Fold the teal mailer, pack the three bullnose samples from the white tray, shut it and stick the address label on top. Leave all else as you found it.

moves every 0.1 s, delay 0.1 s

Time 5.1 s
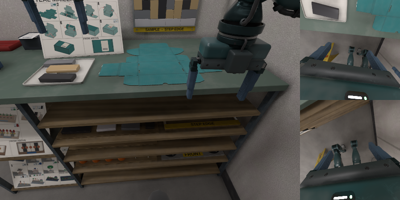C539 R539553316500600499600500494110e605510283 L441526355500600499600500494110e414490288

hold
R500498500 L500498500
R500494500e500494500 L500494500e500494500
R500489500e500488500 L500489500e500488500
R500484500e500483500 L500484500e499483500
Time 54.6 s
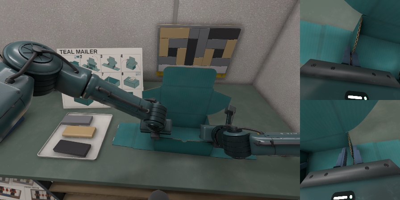C539 R559615345506564577600500492022e619547276 L507625346505591541599500489003e444532313

R501499499
R500488485 L500506501501499500500
R502476472499501500500
R521478476494501500500
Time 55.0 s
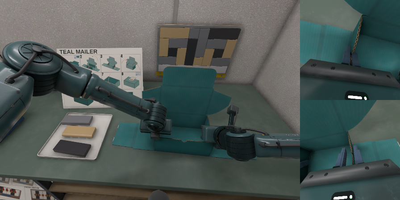C539 R559611340506564576600500493022e620546275 L507625346505591541599500489003e444532313

R541488487488500500500e525479460
R552498495481501501500e520479460 Le502503500
R554506499475501502478e512485470
R555510501473501502500e507489481
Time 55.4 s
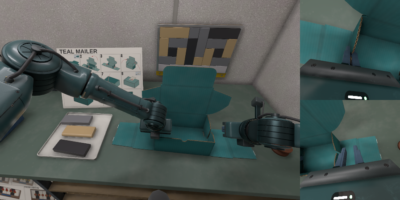C539 R577606334506579561600499491022e629538260 L507624346505591541599500489003e443531313

R553512501473501502500
R553515500472501503500
R547519500473501503500
R534531500477501502500
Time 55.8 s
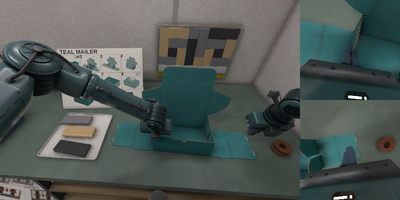C539 R599612334502597525599500490000e630536256 L507625346505591541599500489003e444531313

R520542500484500501500
R510539500491500500500e489508521
R504527501
R500513501
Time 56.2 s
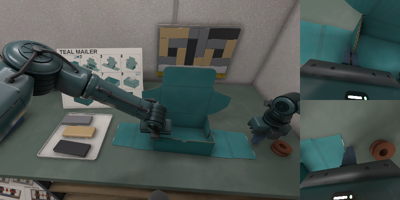C539 R607627334500600505599500489000e626539266 L507625346505591541599500489003e444531313

R500505500
hold
hold
R494503501
R488502501500500501500
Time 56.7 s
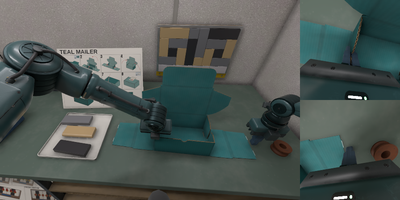C539 R607628334501600505599500489000e625539267 L507625346505591541599500489003e444531313

R488500501501500506500
R493498501501500512500
R496497500502500517500
R496496500502499519500
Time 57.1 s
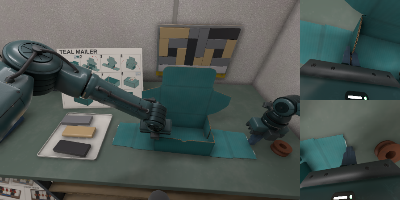C539 R604627334490599506599510489000e626540266 L506625346505591541599500489003e443531313

R496493500502499519500
R495490501502500519500
R492487501502500520500
R489485501502499521500
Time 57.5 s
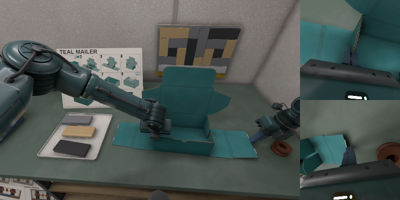C539 R604624334464593510592537490000e628543261 L506625346505591541599500489003e443531313

R484485502502499524500
R478488502502499528500
R471492502502499530500
R467499502502499528500
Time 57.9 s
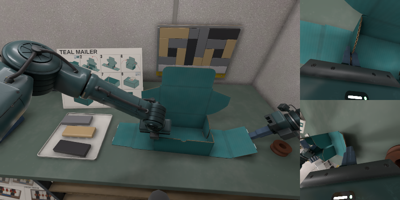C539 R599617335434574513573568492000e629547259 L506625346505591541599500489003e443531314

R469513503501499518500e492526507
R480518503501500508514e494522503
R479508502501500505500e497515500
R482490503501500506524e500507496
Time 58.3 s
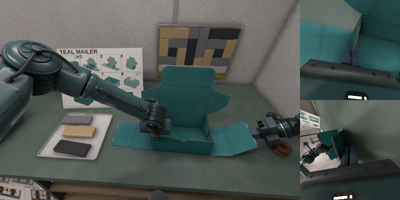C539 R588621336419557514556582494008e626556262 L506625346505591542599500489003e443531313

R480483503501500508500e500506496 L502506500
R476484503500500508521e500507496
R475488503500500505500e500506497
R475491503500500502520e499507499
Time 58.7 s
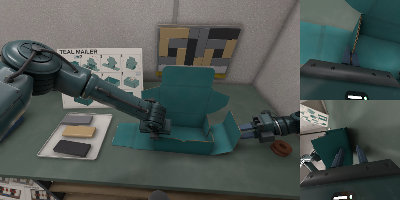C539 R580614337413547515547588495041e626559260 L506624346505590542599500489003e443531313

R473491503500500501500
R472490503501501499521
R474490503500502493500
R477491503500502486500
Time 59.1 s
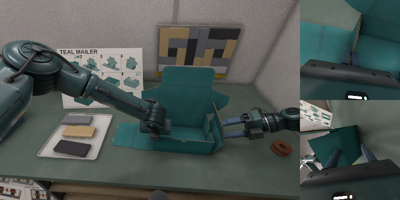C539 R568611338414548516548588495070e626561259 L506625346505590542599500489003e444531313

R479491504499502479494
R480493503499502476495
R480499504500502479500
R480506503500502483500
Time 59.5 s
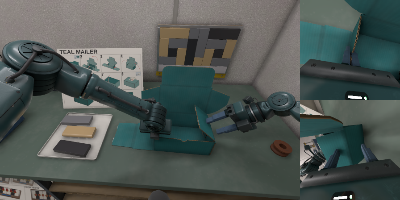C539 R559607339433572518572569493067e627554262 L506625346505590542599500489003e444531313

R484512503500501483500e491490520
R490516502500501481500
R495518501501502480500
R498518501503503480497
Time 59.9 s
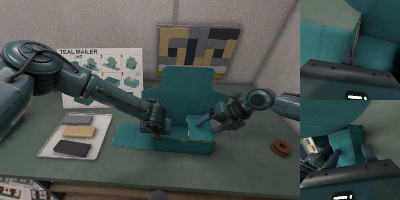C539 R554611340454587520587548491067e624549269 L506625346505590542599500490003e444531313

R501518500505503481500
R505516500506503480486
R507514500505503477500
R508511500504502474484
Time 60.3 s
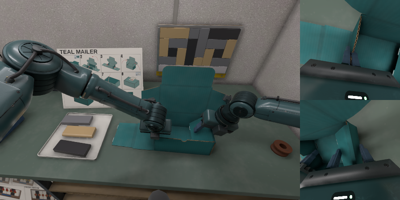C539 R554618339482594528597522490052e620548275 L507625346505590542599500490003e444531313

R509507501504501478500e483495520
R510505501504500486489
R508504501502500498500
R505502500501500507467
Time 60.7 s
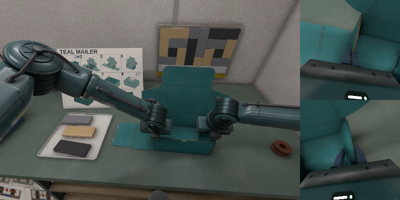C539 R558620339507594534599496490033e614546282 L507625346505590542599500490003e444531313

R504501500501500510500
R503500501501500509500
R502501501500500501500
R502502501499500495500
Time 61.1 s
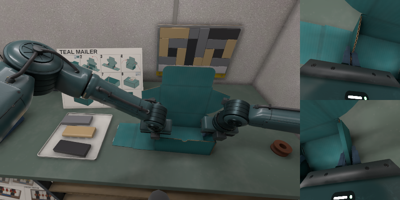C539 R559621339497594535599507489012e618547277 L507625346504590542599500490003e444531313

R500502501499500497500
hold
hold
R500506501499500500497
R501511501499500498500
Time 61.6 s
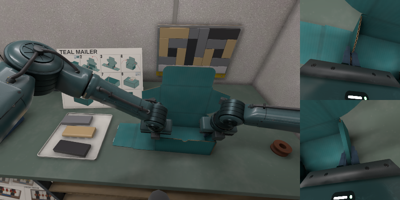C539 R560621339504594535599500489009e616547279 L507625346504590542599500490003e444531313

R501517501499500498500
R502523500499500497508
R502526500498500495508
R502518501499501494500
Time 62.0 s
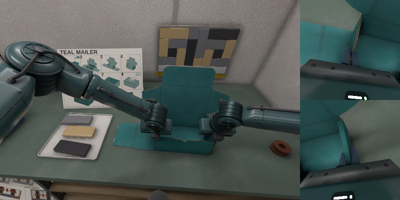C539 R560624339506594535599498490010e616549281 L507625346504590542599500490003e444532314

R502517500499501493508
R503517500499501491500
R503517500499501491508
R502516500499502492508
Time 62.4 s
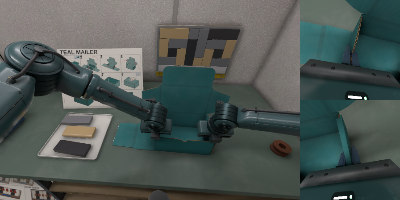C539 R560625340509594534599493491012e614549282 L507625347504590542599500490003e444532314

R502509500499502495508
R501501500499501499510e499496502
R499498501500501504504
R498497502502501508500
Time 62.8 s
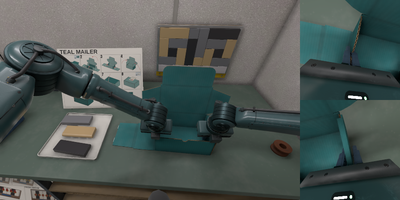C539 R560624339511594533599491490023e614548282 L507625346504590542599500490003e444531313

R498498501502500507500
hold
R500500501500500500500
hold
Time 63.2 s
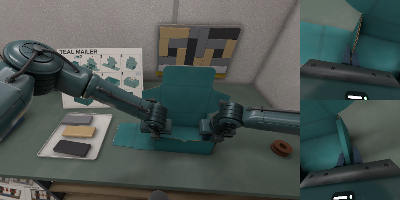C539 R560623339503594535599500490018e616548280 L507625346504590542599500490003e444531313

R500501501
hold
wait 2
R500506503 L499505500500500500521
R501510504500499500482 L499503500
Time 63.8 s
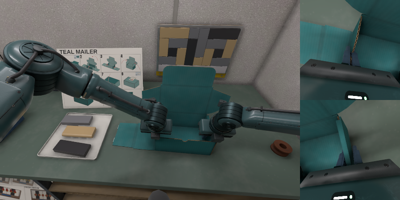C539 R560624339504594534599500489018e616548280 L507625346504590542599500490003e444531313

R501509503 L500499500
L500493501
L501477501
L501462501
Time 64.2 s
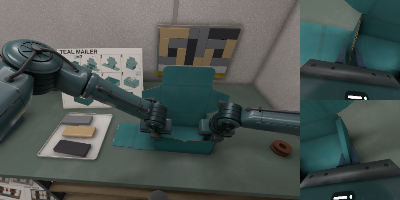C539 R560625340504594535600500490009e616549280 L507623346504591542599500490024e444530313

L501455501
L497459501499500500500e489473493
L478472503497500501500e475478492
L458487505494500501500e460490492
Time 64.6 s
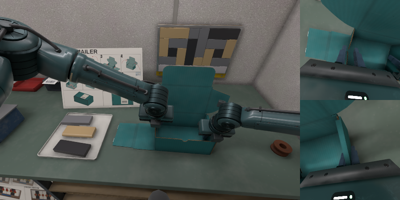C539 R560624340504594534600500490009e616549280 L506606346505591542599500490024e439520311

L447502507490500501500e454501492
L446510507488500501477e457506491
L448515507487499501500e463510491
L449517507487499502500e467512491
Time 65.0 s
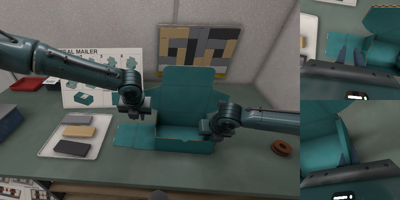C539 R560624340504594534600500490009e616549280 L486604348504595531599500490024e421518308

L450520507487500502500e474515493
L454524506488500501500e478518494
L465536504489499501500e489522499
L478544503492499501500
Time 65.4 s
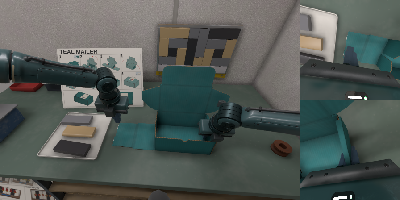C539 R560624340504594534600500490009e616549280 L465612350502599512600499490000e409525304

L492539502
L498528502499500501500
L501514502e502512502
hold
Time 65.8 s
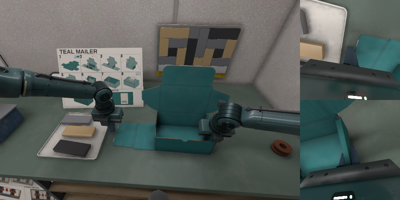C539 R560624340504594534600500490009e616549280 L459627351501600505600500491000e410534306

hold
hold
L506503500
L511502499500500499500
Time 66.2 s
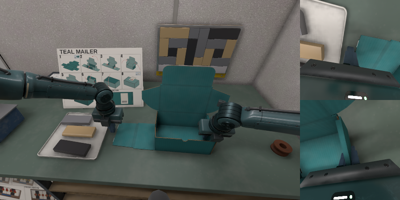C539 R560624340504594534600500490009e616549280 L459628351500600505600500491000e410535306

L512500499500500494500
L507498500499500488500
L503497500498500483500
L504495500498500481500
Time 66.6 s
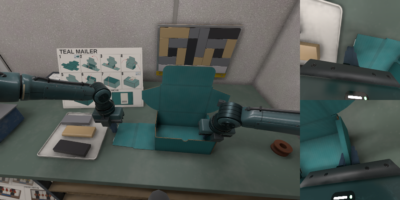C539 R560624340504594534600500491009e616549280 L462627350511599504599489491000e408537305

L504493500498500481500
L506490500499500481500
L508487500499500481500e482509486
L511484500498500480500e485510487
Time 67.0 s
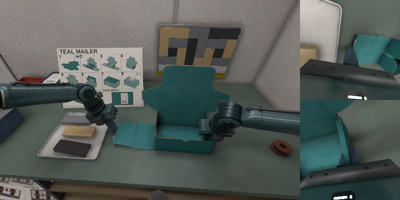C539 R560624340504594534600499491009e616549280 L462624350538593502592463492000e397542299

L516485499498500476500e488518489
L522488498497501471500e490527488
L527492498497501470500e496534490
L526496500498500473500e501534492
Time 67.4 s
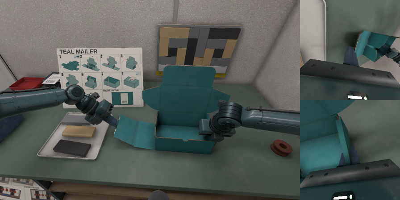C539 R560624340504594534600499491009e616548280 L469618350568573499573432494000e392549293

L523509499499500483500e507527498
L521518499500500493514e511517504
L524508498500500495500
L519492499499500494525
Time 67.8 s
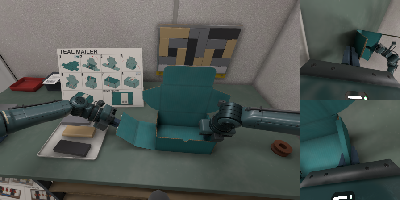C539 R560624340504594534600499490009e616549280 L478621349582557498556418495007e394561292

L518483499499500492500
L523483498499500492521e504510500
L525488498499500495500
L525491498500500498520
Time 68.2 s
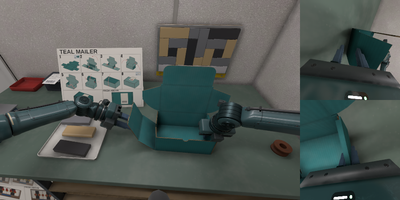C539 R560624340504594534600499490009e616548280 L486614348588547498547412496041e395563293

L526490499
L528489498501499500522
L527490499501498506500
L525491499502498514500
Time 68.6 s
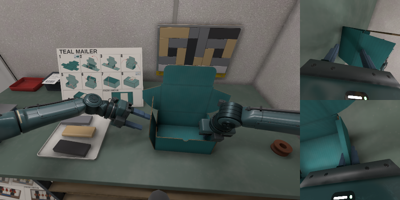C539 R560624340504594534600500490009e616548280 L497610347588547500547412496070e399563295

L523491499503498521495e521450526
L520494499503498524500e527441525
L520500499503498522500
L521507499503498518500
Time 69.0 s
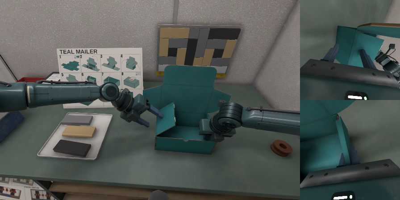C539 R560624340504594534600500490009e616549280 L506607347570571505571430494067e407545305

L517513499503499518500
L510515500504499520500
L504518501505498520500
L501518502507497519497
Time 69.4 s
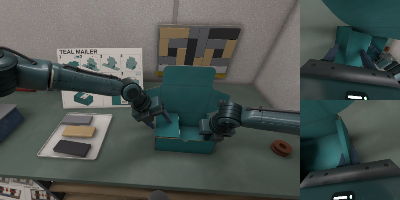C539 R560624340504594534600499490009e616549280 L512611346549587510587452492067e423531311

L498517502509496518500e535486503
L496514501510497519487e528495502
L494512501510498522500e528502502
L493510502509498524484e533503501
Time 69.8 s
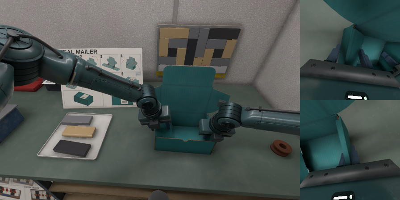C539 R560624340504594534600499490009e616549280 L511618346523594524597479491052e438525312

L492508502508499520500e528503500
L491506502506499513490e513504500
L493503501502500502500e493505501
L495502501500500493466
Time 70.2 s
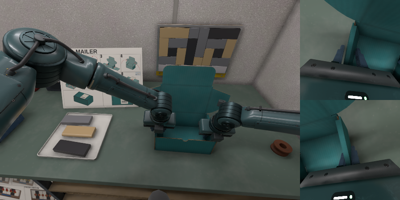C539 R560624340504594534600500491009e616549280 L508620346500594535600503491034e448526312

L495502501499500490500
L495502502499500492500
R503508500500500500500 L496503502499500500500
L498504501500500507500
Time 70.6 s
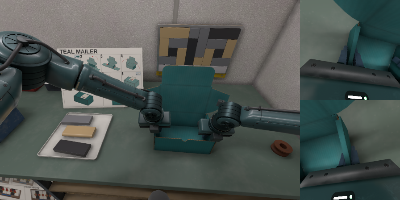C539 R560624340503594534600500491009e616549280 L507620347512593534599491491015e441527313

L499504500500500507500
L500504500
hold
hold
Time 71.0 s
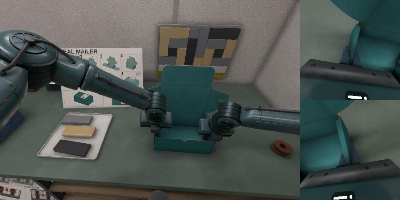C539 R560624340503594534600500491009e616549281 L507620347504594535600499491009e444527313

hold
L500508500499500501508
L500513500499500502500
L499518501499500503500
L498520501500500503508
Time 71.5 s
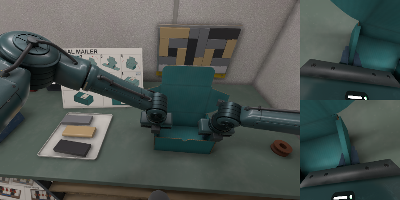C539 R560624341503594534600500491009e616549281 L507621347502594535600501491010e445528313

L498519500500499504500e506517502
L498516500499499506500e506515501
L497516500499499508508e513514501
L497516500500499510500
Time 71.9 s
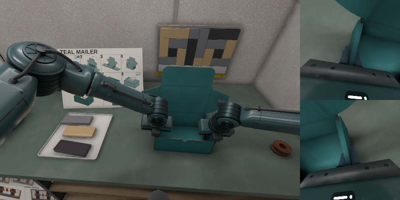C539 R560625341503594534600500491009e616549281 L507625347500594535600503491011e446532314

L497516500501498509508
L497515500501498508508
L498508500500498505508
L499501500500498502510
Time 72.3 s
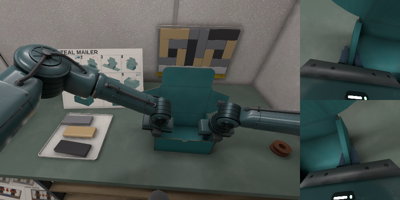C539 R560625341503594534600500491009e616549281 L506625347495594535599509490014e448533314

L500498500500498496504
L503497500500499491500
R502508499 L502498501500500493500
L502499501
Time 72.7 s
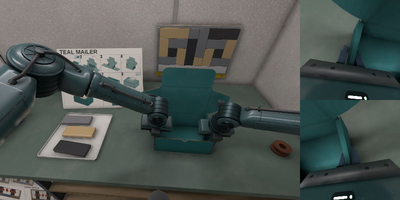C539 R560625340503594534600500491009e616549280 L506624346501594534600502492018e444533313

hold
hold
hold
hold
R501506499500500500519 L500480497500500500510
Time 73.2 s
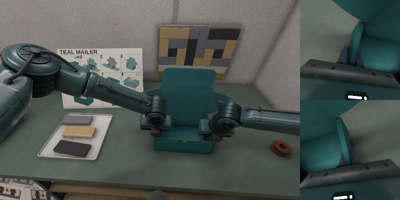C539 R560625340503594534600500491009e616549280 L506624346503594534600500491018e443533313

R501503499 L500459492e491470495
R502500500 L499448490e490464493
R502494499 L496451490499501501500e486469492
R501476496 L478460492498507502500e470474490
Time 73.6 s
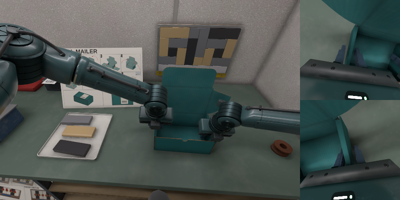C539 R560624340503594533600500491028e616548280 L506609344503594535600500491028e439522311

R499458493 L458474491498514503534e452481486
R498449491 L446487487496524505500e442488482
R499451491 L445495483495533507500
R506459493501496501500 L444500482494537508500
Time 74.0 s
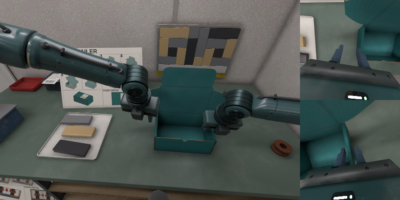C539 R560609337503594534600500491028e619542277 L491597339506595531596503471046e422513306

R513471495502489502500 L445503483494537508500
R519477498505478504500 L443504484494538508500
R521479501507469506497 L444504486494538508500e456508469
R523482502508466506500 L446505487494536508500e465508471
